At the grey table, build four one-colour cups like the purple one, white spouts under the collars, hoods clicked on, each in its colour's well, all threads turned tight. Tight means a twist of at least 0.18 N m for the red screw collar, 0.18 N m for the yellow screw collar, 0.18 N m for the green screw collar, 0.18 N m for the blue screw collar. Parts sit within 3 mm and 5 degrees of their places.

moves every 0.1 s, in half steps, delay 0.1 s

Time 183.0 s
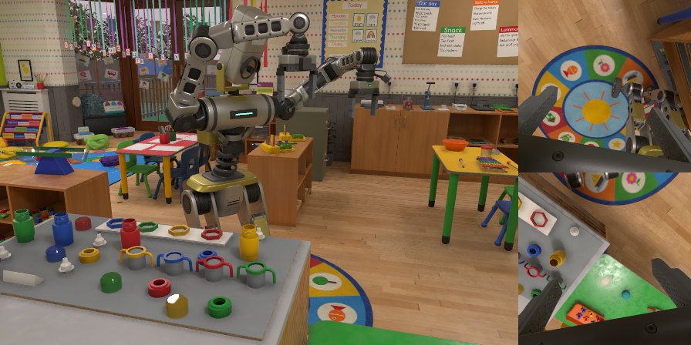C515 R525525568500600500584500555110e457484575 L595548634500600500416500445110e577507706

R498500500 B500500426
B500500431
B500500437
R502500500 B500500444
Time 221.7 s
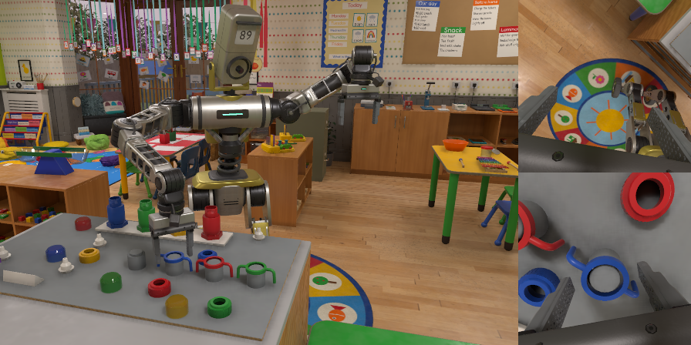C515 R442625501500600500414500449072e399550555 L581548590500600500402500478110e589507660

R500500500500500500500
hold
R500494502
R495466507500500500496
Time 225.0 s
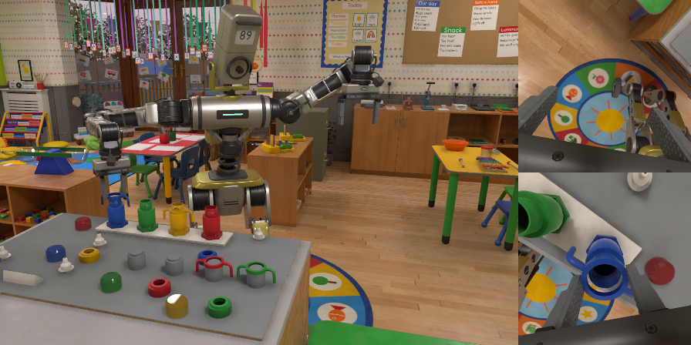C515 R377608575500600500417500445052e344554639 L581548590500600500402500478110e589507660

R500530500
R500516500
R500504500
hold
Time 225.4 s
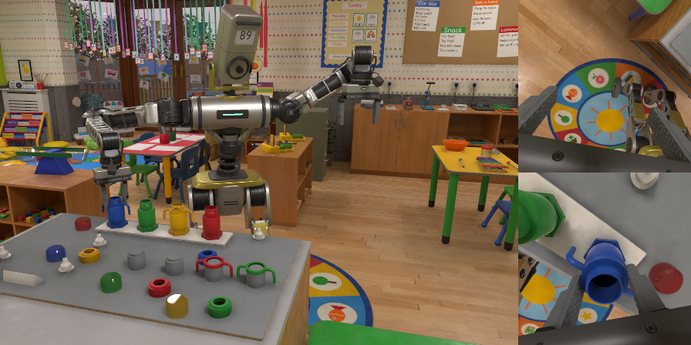C515 R378614575500600500417500445052e343553638 L581548590500600500402500478110e589507660

hold
R500500500500500500526
hold
hold
hold
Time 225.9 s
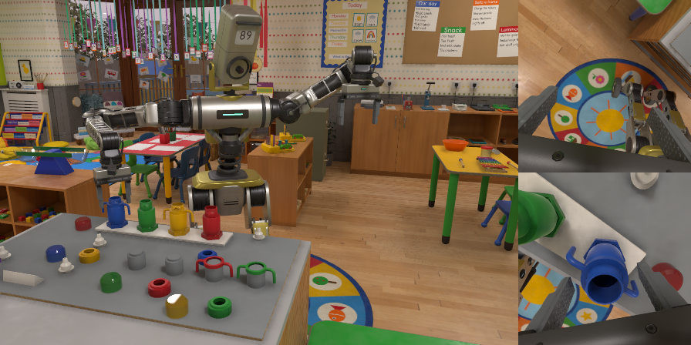C515 R378614575500600500417500445078e343553638 L581548590500600500402500478110e589507660

R502482500
R502448498e502510498
R515430486500498500500
R536432466498494500500
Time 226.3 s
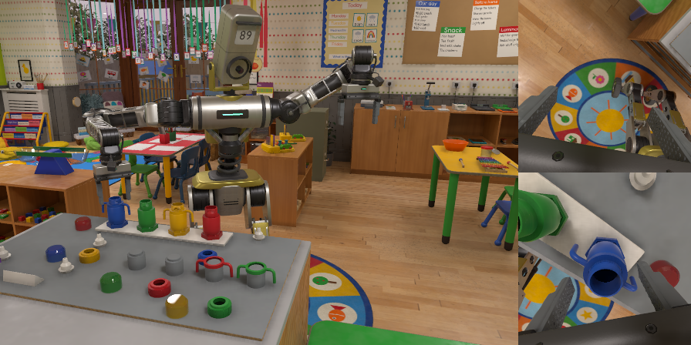C515 R378609575500600500417500445078e343554639 L581548590500600500402500478110e589507660

R558456447498492498500
R572488435498490498500
R579510428496488497500
R580518426496488497500
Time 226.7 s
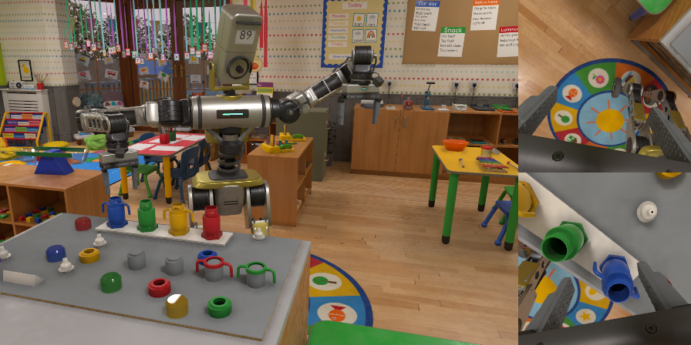C515 R389599565501600499420500440078e342548620 L581548590500600500402500478110e589507661

R579518428497488495500
R579518428495488495500
R579520428494490497500
R580520426496490497500e555478406
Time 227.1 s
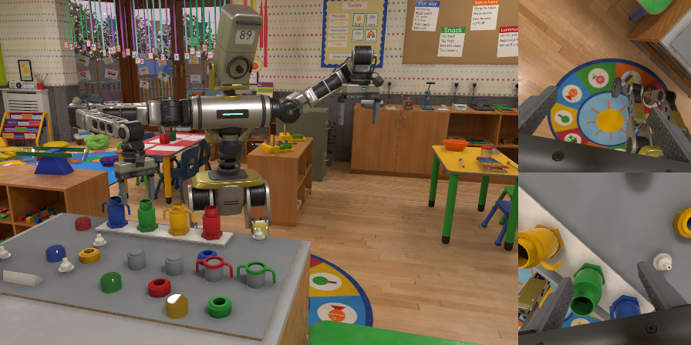C515 R407603549504600496426500433078e349541596 L581548590500600500402500478110e589507661

R580518426497488495500e562482413
R578518426495488495500e566486422
R579520428495488495500e569494429
R580518426494488497500e574502434
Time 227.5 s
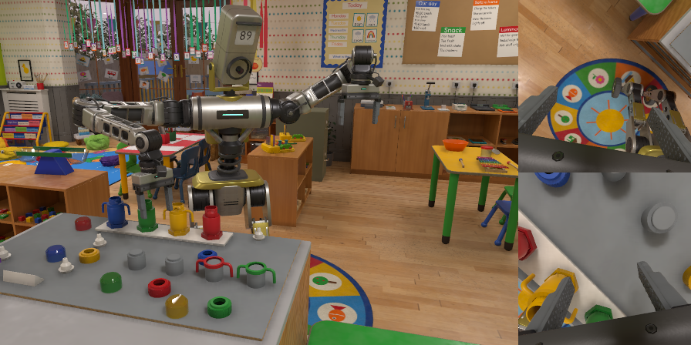C515 R425607533506600495432500427078e363537576 L581548590500600500402500478110e589507660

R580518426496488497500
R578520426497488495500
R578518426497488495500
R578518426495488495500
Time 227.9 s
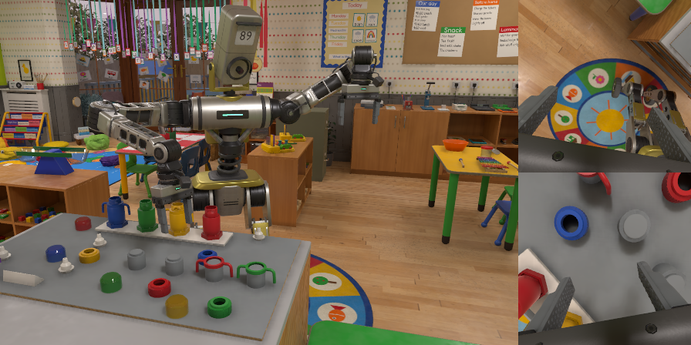C515 R443611517509599493439500421078e381539562 L581548590500600500402500478110e589507660

R580518426495488495500
R578520426496488497500
R568518435496490497500
R556514447496492497500
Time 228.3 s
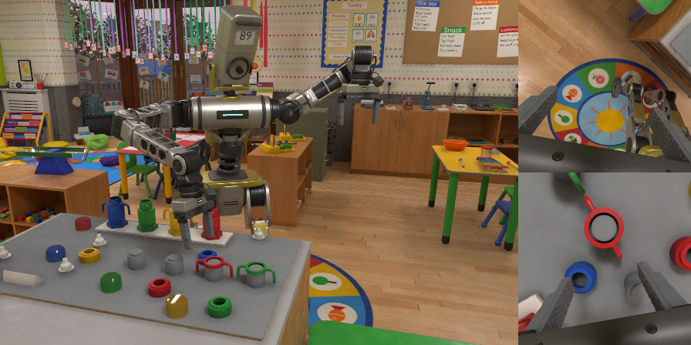C515 R461615502513599492447500415078e403544554 L581548590500600500402500478110e589507660

R535510463496494497500
R513506482
R499502494
hold
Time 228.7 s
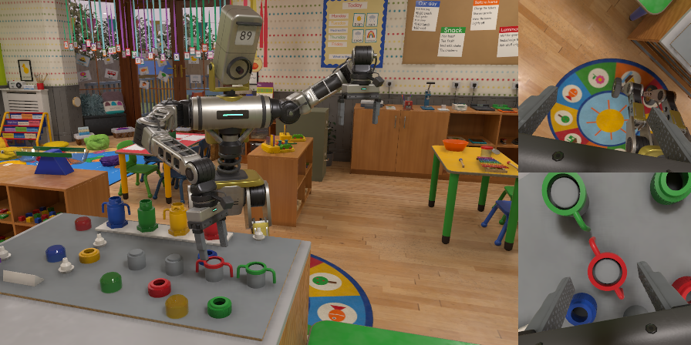C515 R470617494515599492450500413078e417549553 L581548590500600500402500478110e589507660

hold
hold
R498516500
R498532500500502500500
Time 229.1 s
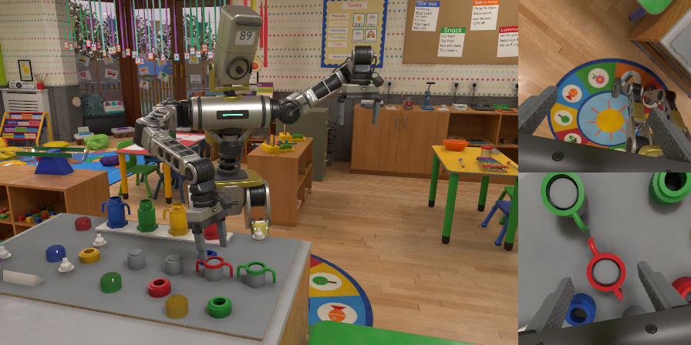C515 R470617494515598491450500413078e416549553 L581548590500600500402500478110e589507660

R498536500
R500530500
R498516500
R498506500
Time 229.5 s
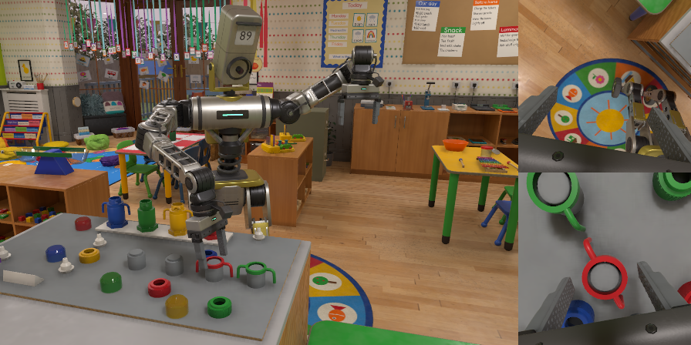C515 R470624494515598491450500414078e418552554 L581548590500600500402500478110e589507660

hold
R500500500500500500470
hold
hold
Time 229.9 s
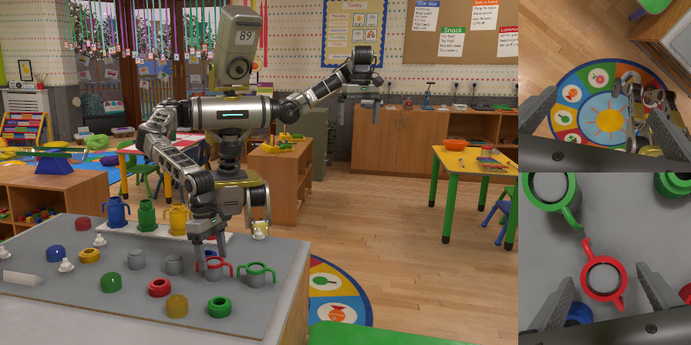C515 R469625494515598491450500414060e418553554 L581548590500600500402500478110e589507660

hold
R500494500
R501468506500500500496
R499442516
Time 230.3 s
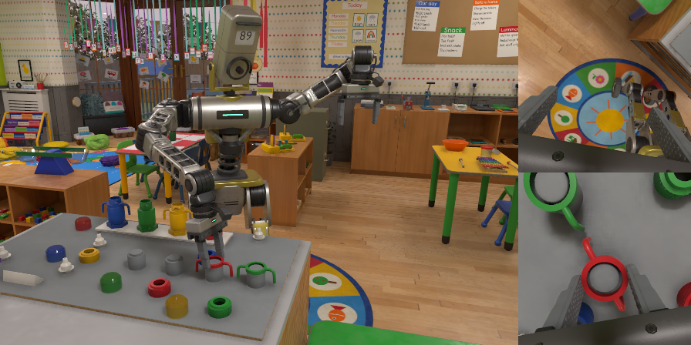C515 R469624494515598491450500414052e418553554 L581548590500600500402500478110e589507660

R494440546500498500500
R489452577
R486466595502496500500e420456515
R487474599e432464517
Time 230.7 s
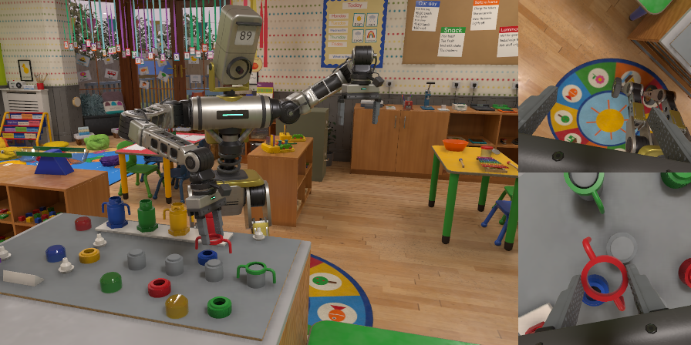C515 R468611506515598490451499413052e405544554 L581548590500600500402500478110e589507660

R489478602502496500500e444470517
R487480601
R487478601502496500500
R487478601
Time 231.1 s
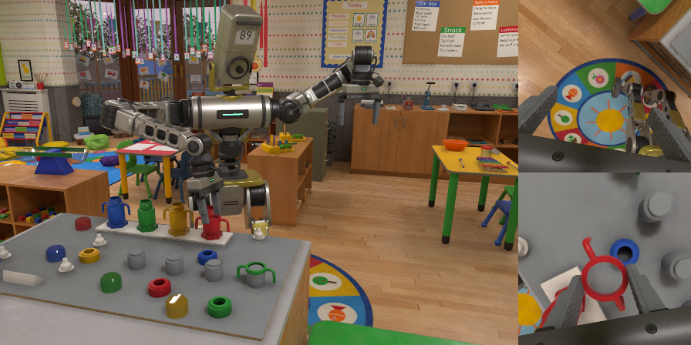C515 R465606528515598491453499412052e392536558 L581548590500600500402500478110e589507660

R487478601502498500500
R488482595502496500500
R492504570
R497524542e496504501
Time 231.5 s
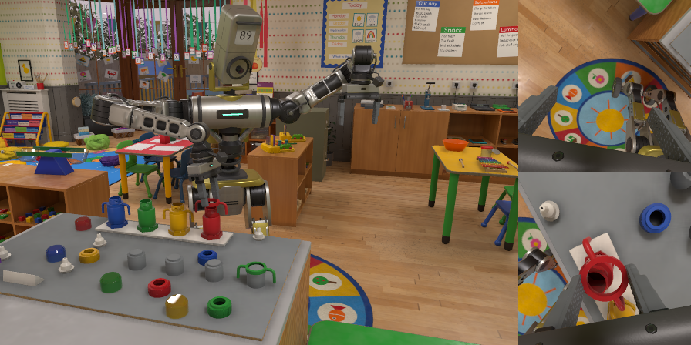C515 R462602549516598492456500410052e383533562 L581548590500600500402500478110e589507660

R499522520e498500500
hold
hold
hold
R500520498
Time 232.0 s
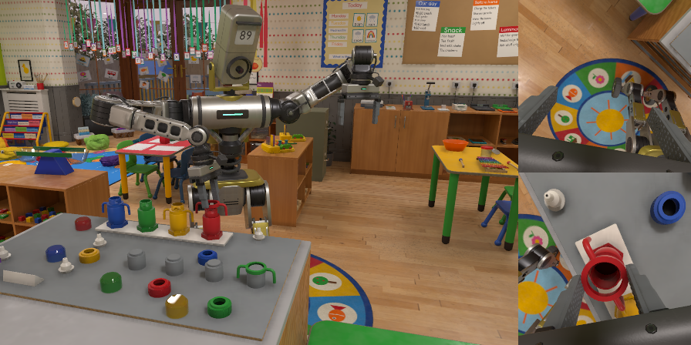C515 R461605553516598492456500410052e383533562 L581548590500600500402500478110e589507660

R500538500
R500540500
R500532500
R500518500
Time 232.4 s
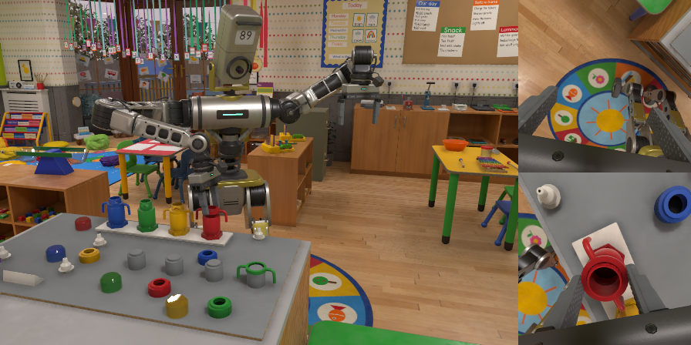C515 R461612553515599493455500410052e384537561 L581548590500600500402500478110e589507660

hold
hold
R500502500500500500516
hold
